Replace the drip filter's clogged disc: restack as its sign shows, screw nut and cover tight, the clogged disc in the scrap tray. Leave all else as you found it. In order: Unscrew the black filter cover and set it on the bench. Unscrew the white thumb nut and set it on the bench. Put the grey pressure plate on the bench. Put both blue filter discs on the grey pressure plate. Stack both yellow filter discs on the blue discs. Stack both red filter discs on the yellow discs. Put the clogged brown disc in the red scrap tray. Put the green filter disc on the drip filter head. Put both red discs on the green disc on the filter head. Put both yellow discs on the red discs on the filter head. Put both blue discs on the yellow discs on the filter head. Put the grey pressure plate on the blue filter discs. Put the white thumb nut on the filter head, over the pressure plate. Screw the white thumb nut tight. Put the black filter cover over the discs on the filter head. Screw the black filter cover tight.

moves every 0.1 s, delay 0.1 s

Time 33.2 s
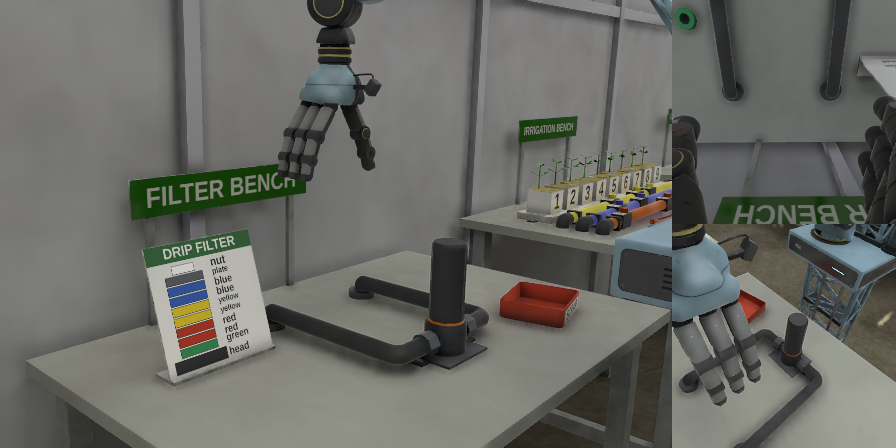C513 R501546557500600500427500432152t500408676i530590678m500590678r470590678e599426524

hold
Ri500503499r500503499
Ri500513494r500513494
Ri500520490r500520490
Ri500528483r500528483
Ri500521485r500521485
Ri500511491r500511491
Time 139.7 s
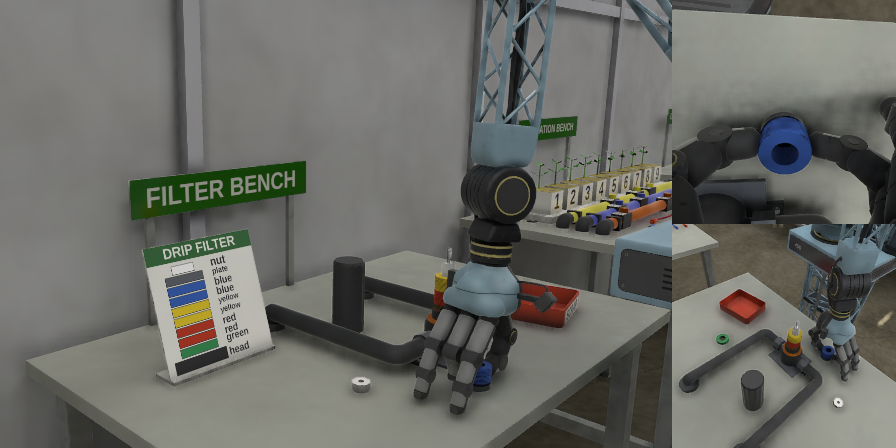C513 R555615483494600494431491429037t500469658i530595676m500530660r470595676e578432494

Rt500504499m500494498
R500499500t500501500m500499500
R500498500t500499500m500501500
R500498500
R500498500t500499500
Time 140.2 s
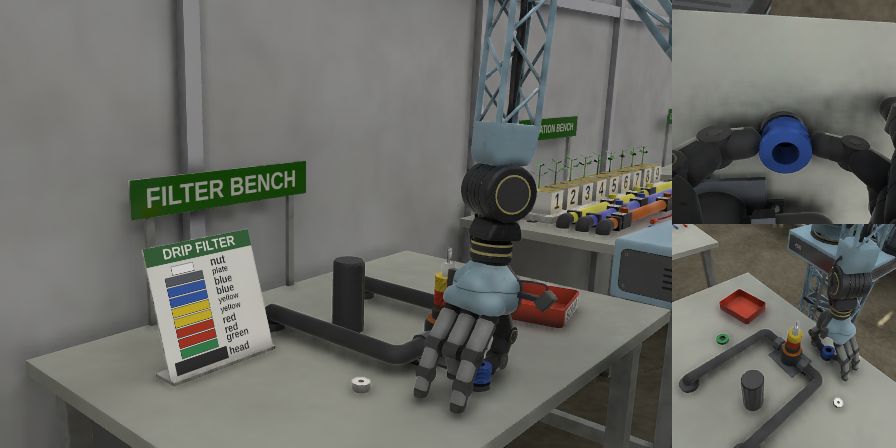C513 R555615483494600494431491429040t500468658i530595677m500532660r470595676e579432494

Rt500498500m500500499
Rt500495500m500504501
Rt500495501m500505502
Ri500504498m500503501r500504498
Ri500515491r500515492
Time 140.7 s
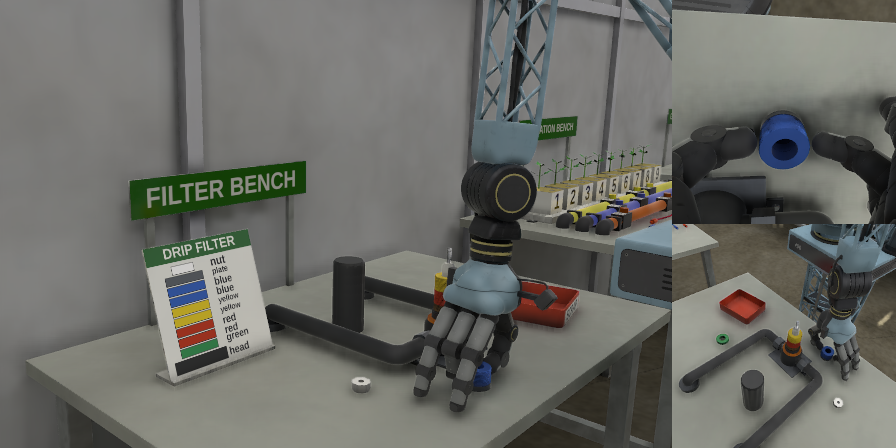C513 R555614483494600494431491429049t500463659i530597676m500536661r470597675e579432494

R500499500i500517491r500517491
R500494501i500516490r500516490
R500486501i500515489r500515489
R500473501i500510491r500512491
R500462502i500512490r500508493
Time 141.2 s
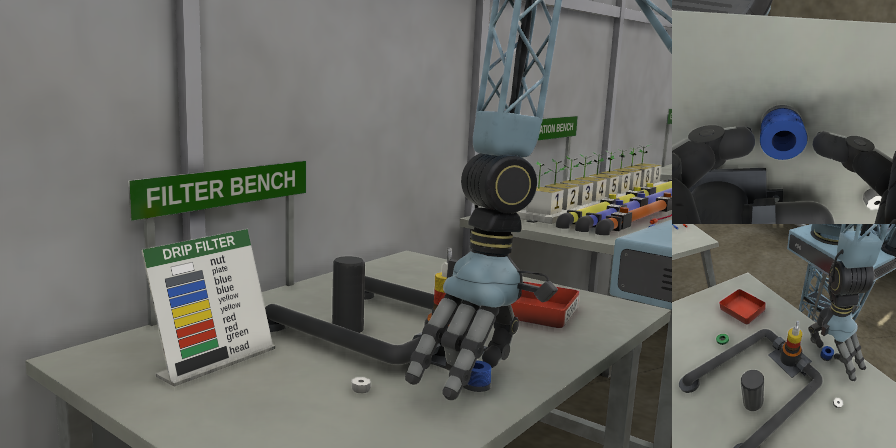C513 R555608483494600494431491429049t500463659i530616664m500535661r470621660e586427496

R499453507501500499500r500504497e552471509
R498448513501500498500i500505496e557472506
R495448519501500498500i500502498e555476506
R494450526501500498500
R493455533502500498500
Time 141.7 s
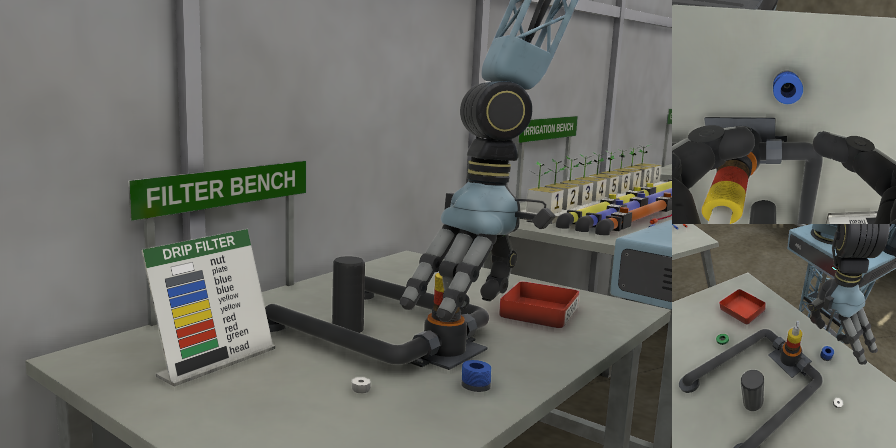C513 R552579493496600496431494428049t500463659i530624657m500535661r470625657e615413499

R492461538502500497500
R491470542
R491480543501500498500
R493495535502501498500
R495509524
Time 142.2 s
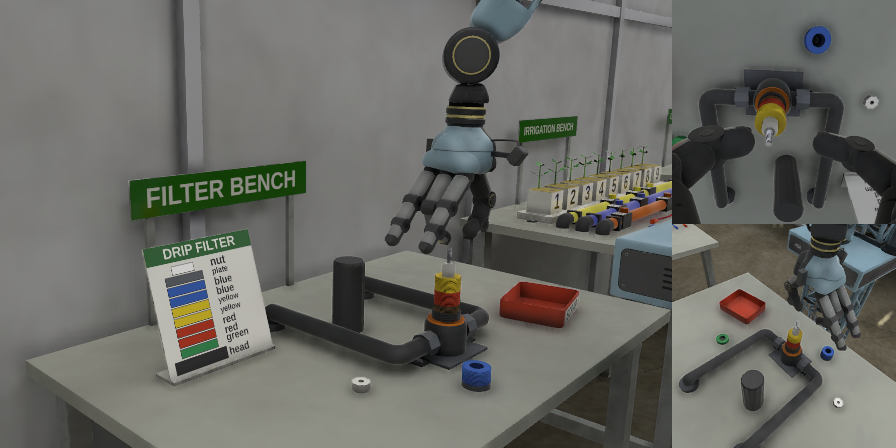C513 R549568511499600498430498428049t500463659i530624657m500535661r470625657e624411501

R497524512502500499500
R499535504
R500540500
R500539500
R500529500
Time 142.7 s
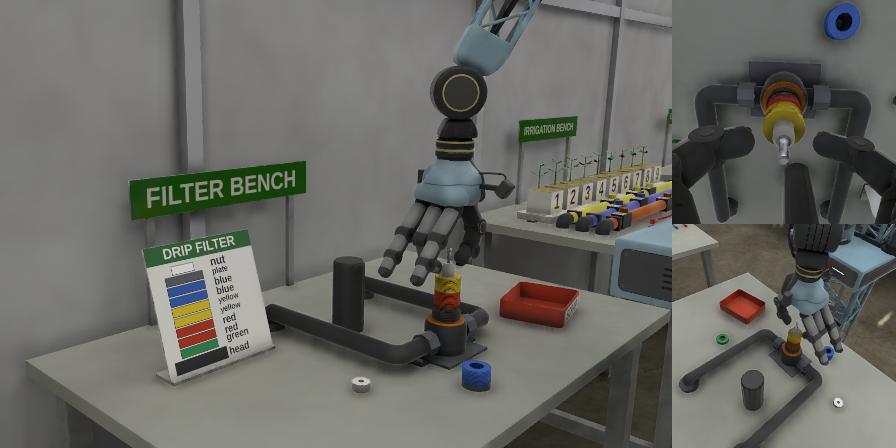C513 R548587515500600500430500428049t500463659i530624657m500535661r470625657e608417510

R501518500
R501508499
hold
hold
hold
R500500501500501500500t500503499m500496499
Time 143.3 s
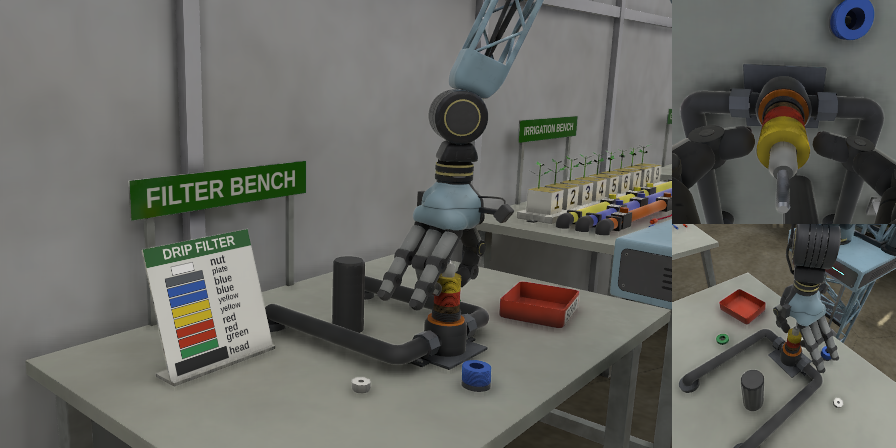C513 R548591515500600500430500428049t500463659i530624657m500535661r470625657e604420511

Rt500505499m500495499
hold
R500500500500499500500m500495500
Rt500502500m500495500
Rt500503499m500498499
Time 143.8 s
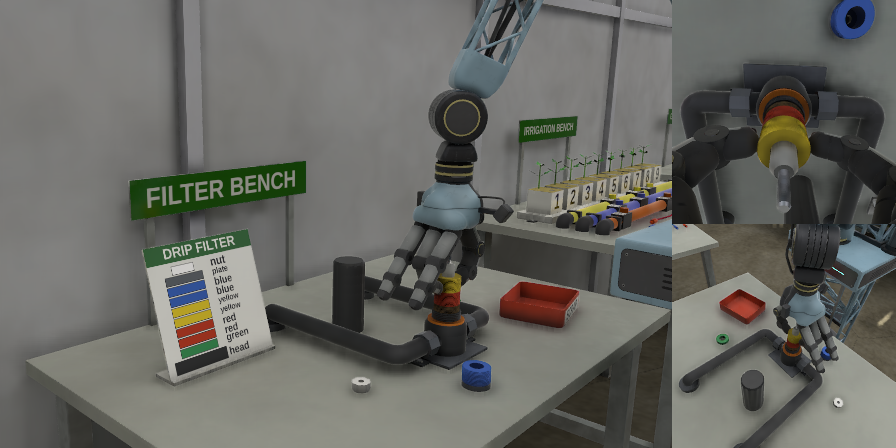C513 R548591515500600500430500428039t500467658i530624657m500529661r470625657e603420511

Rt500506498i500496503m500495497r500497502
Rt500509497i500493506m500490496r500493506
R501499500t500509497i500492506m500488495r500493506
R501494500i500492506r500492506
R500486500i500492506r500492506
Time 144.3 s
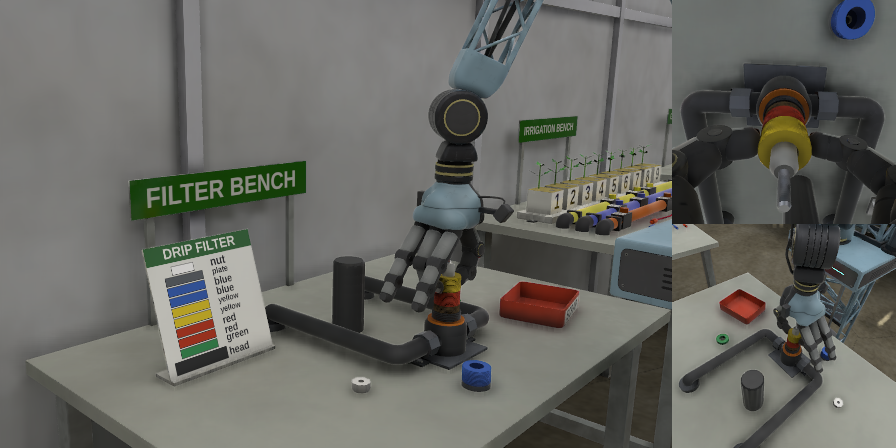C513 R548590515500600500430500428037t500469658i530616664m500529659r470617664e604419510

R500474500i500492505r500492506
R500463500i500492505r500492505
R500459499i500492505r500492505
R500462497i500492505r500493504
R502473489i500492505r500493504
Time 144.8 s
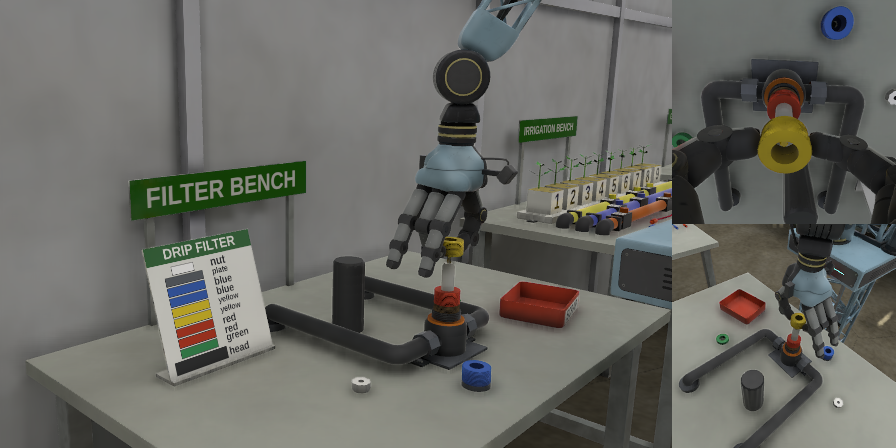C513 R548570514499600500430500428037t500469658i530603673m500530659r470604672e620412504

R505485478i500492504r500494503
R507502465
R508516457r500496502
R509529456499500499500i500498501r500496502
R508538459
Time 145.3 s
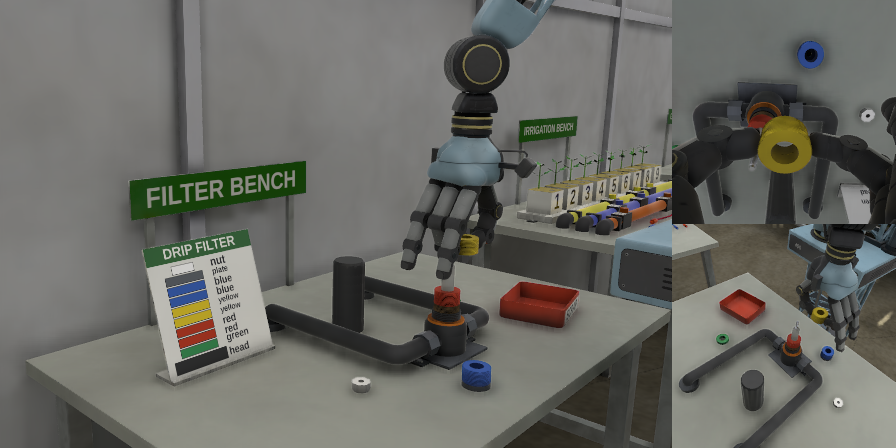C513 R552577494500600500430501428037t500469658i530596676m500530659r470597676e619412498

R507546466
R505550473
R504551482
R503549489
R502539495
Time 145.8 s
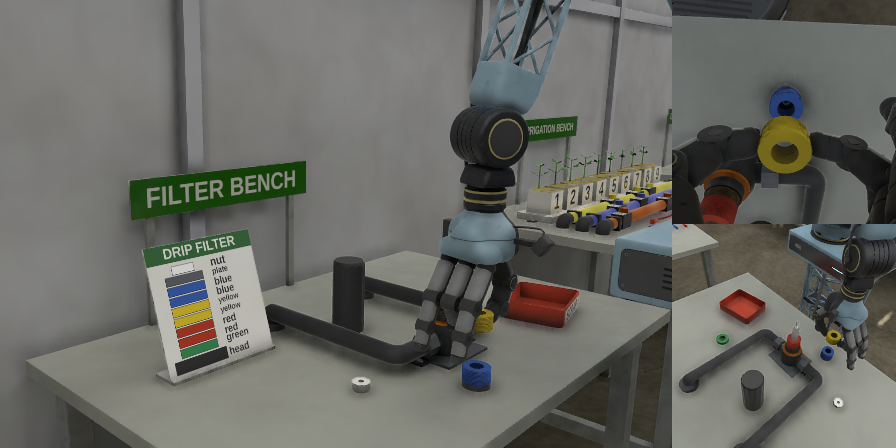C513 R555603483501600500430501428037t500469658i530595676m500530659r470596676e592423495

R501528499
R500517501
R500510501
R500504500
hold
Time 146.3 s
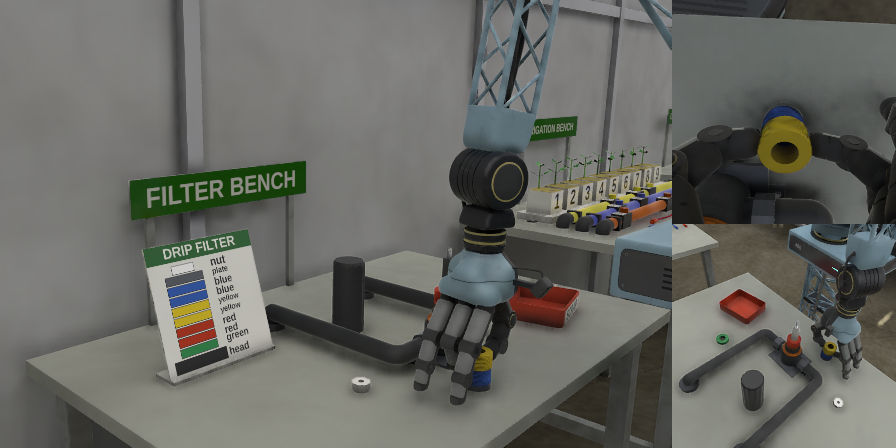C513 R555610483501600500430500428037t500469658i530595676m500530659r470596676e582429492

hold
Rt500506498m500491497r500499500
R500498501t500502499m500497499
Rt500499500m500500501r500501500
R500498500m500501500r500501500
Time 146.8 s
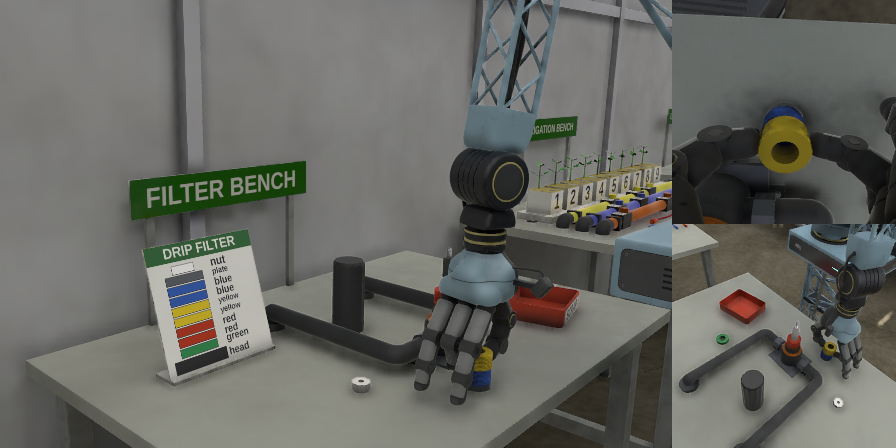C513 R555610483500600500430500428039t500468658i530595676m500531660r470596676e583429492

Rt500499500
R500499500t500499500m500500499
Rt500497500m500502499
Rt500495500m500504501
Rt500495501m500504502
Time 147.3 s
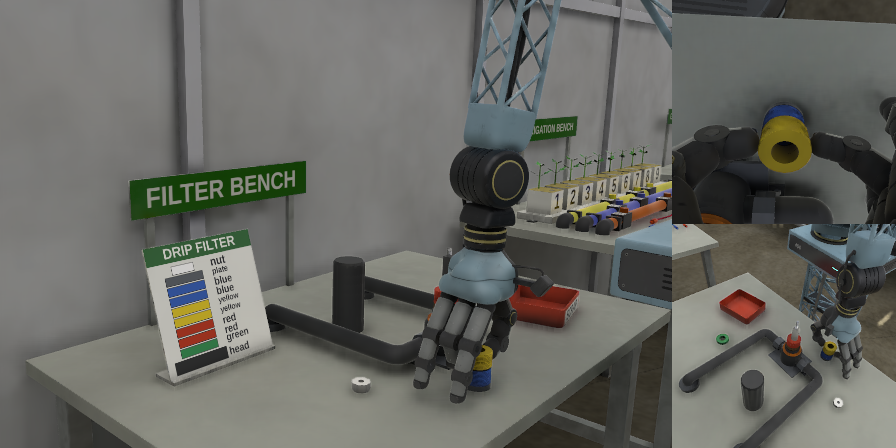C513 R555609483500600500430500428044t500466658i530595676m500533660r470596676e583428492

Rt500497501i500512494m500502501r500512493
R501499500i500519490r500520488
R501494500i500522486r500520487
R500486500i500516488r500516489
R500473501i500509492r500510492
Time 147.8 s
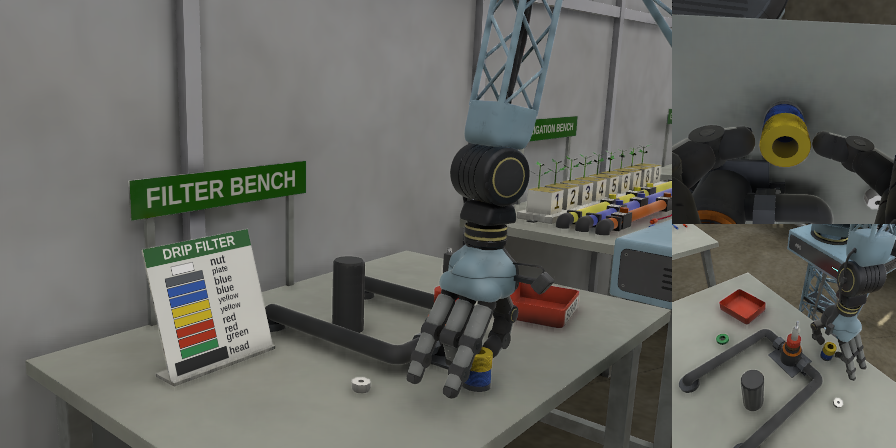C513 R555605483500600500430500428049t500463659i530616664m500535661r470619662e586426493

R499461505i500508493r500507494
R498453513i500507494e551474509
R496450521500500500500i500507494e553475504
R494452528i500503497e550480505
R493456536i500505496
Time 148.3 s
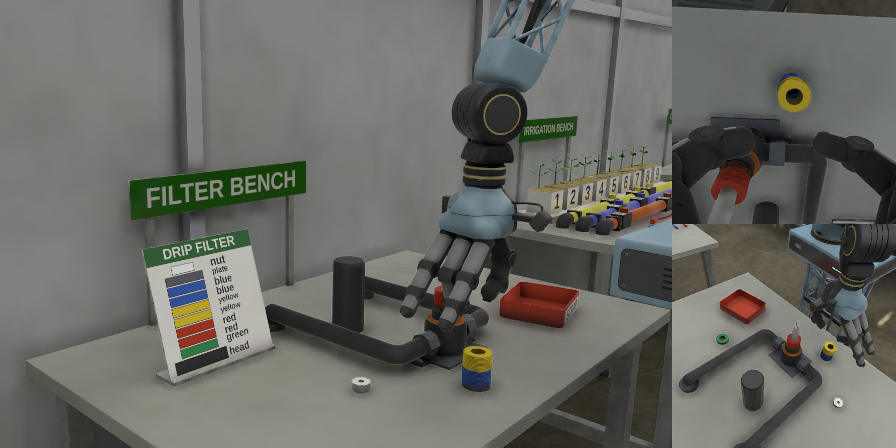C513 R553583491500600500430500428049t500463659i530621661m500535661r470624657e612414497

R491462542i500505496
R491468544i500505496
R491479540i500503497
R493492533
R496509521
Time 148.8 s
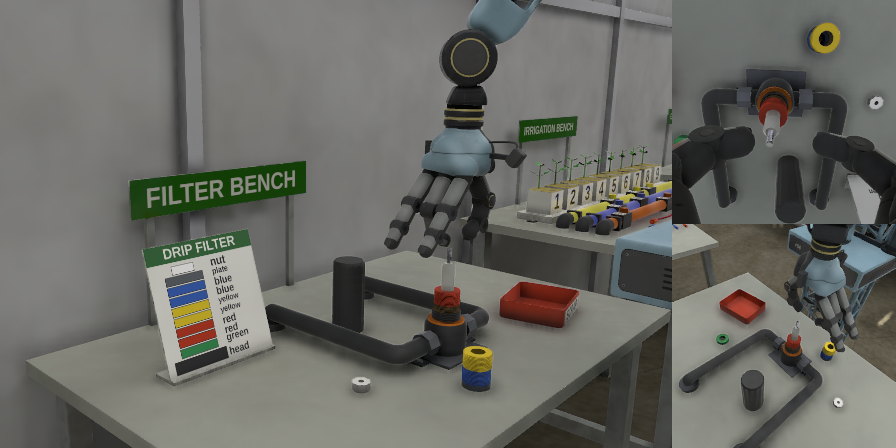C513 R549569512500600499430499428049t500463659i530622659m500535661r470624657e623411501

R497522511i500503497
R499534504i500504496
R500542501
R500545499
R500541499
